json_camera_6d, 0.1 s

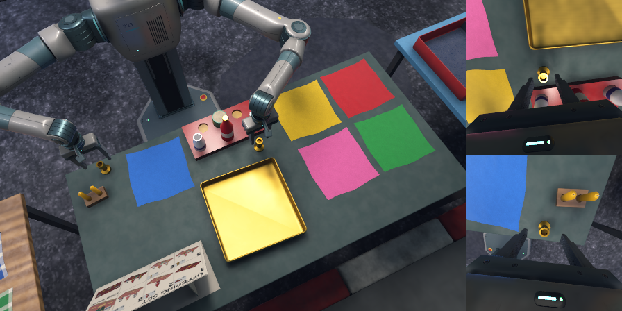R -557 23 1296, 4 39 92, -91 39 -12, 90. L 107 -72 1305, 5 40 92, -91 39 -12, 56. Base. Camera 1274, -4 -40 -92
{"right": {"position": [-0.557, 0.023, 1.296], "rotation": [0.403, 0.834, -0.376, -0.914, 0.387, -0.121], "gripper": 0.090}, "left": {"position": [0.107, -0.072, 1.305], "rotation": [0.408, 0.830, -0.381, -0.912, 0.391, -0.124], "gripper": 0.056}, "base": [0.000, 0.000, 0.000]}

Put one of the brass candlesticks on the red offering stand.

{"right": {"position": [-0.557, 0.024, 1.299], "rotation": [0.403, 0.834, -0.378, -0.914, 0.385, -0.124], "gripper": 0.090}, "left": {"position": [0.107, -0.071, 1.307], "rotation": [0.408, 0.830, -0.381, -0.912, 0.391, -0.125], "gripper": 0.056}, "base": [0.000, 0.000, 0.000]}
